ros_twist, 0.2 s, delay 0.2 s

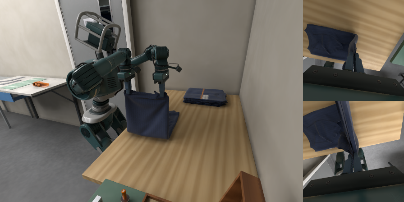R 270 -105 1095, 0 0 -100, 0 -100 0, 5. L 473 -103 1097, -1 0 -100, 0 -100 0, 4. Base. Camera 725 -835 1402, -36 84 -40, 93 37 -6

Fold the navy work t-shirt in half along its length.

right_twist: {linear: {x: -0.003, y: -0.043, z: 0.000}, angular: {x: 0.00, y: 0.00, z: 0.00}}
right_gripper: {position: 0.007}
left_twist: {linear: {x: -0.002, y: -0.044, z: 0.003}, angular: {x: 0.00, y: 0.00, z: 0.00}}
left_gripper: {position: 0.000}
cmd_vel: {linear: {x: 0.000, y: 0.047}, angular: {z: 0.00}}
